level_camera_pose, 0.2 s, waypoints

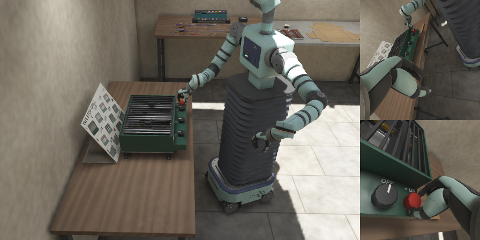R 25 1055 1631, 1 100 0, -86 1 52, 16, tips 13 18 104, 14 56 105, 5 38 53. L 375 918 1032, 0 100 0, 64 0 -77, 26, tips 13 -20 105, 18 -58 105, 4 -59 105. Base. Camera 1176, 1 59 81, 100 -1 0
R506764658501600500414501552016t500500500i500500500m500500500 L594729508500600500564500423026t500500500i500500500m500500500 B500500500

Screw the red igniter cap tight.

R506764658500600501424499565001t506516496i501484495m500500501 L594730508500600501564501423027i500501499 B499501500
